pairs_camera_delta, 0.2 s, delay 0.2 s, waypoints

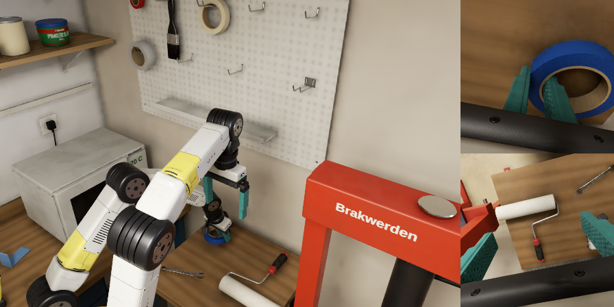R -14 151 1044, 0 86 50, -80 -30 51, 110. L -21 350 1517, 22 68 70, -76 -33 56, 19. Camera 1100, 0 -86 -51

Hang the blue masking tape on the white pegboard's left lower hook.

R: position x=-1 y=+0 z=+0 rotation rx=+0.0 ry=+0.0 rz=-0.1 | L: position x=-26 y=-85 z=-41 rotation rx=+0.0 ry=-0.1 rz=+0.3 grip=-18
